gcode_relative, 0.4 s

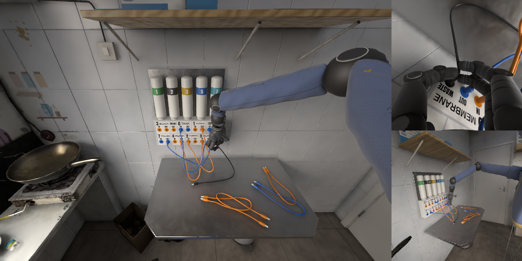R 922 -32 198, 34 -5 -94, -61 75 -26, 0, tips 0 -8 156, 15 13 160, -15 12 159. Base. Head 7 31. Camera 143 7 773, 85 11 -51, 13 -99 0

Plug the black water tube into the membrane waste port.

G91 G1 X2.8 Y-1.3 Z-1.6
M100 (thumb) 0.0 2.3 -2.3
M100 (index) 0.0 -1.6 -1.1
M100 (middle) 0.0 -1.4 -0.6
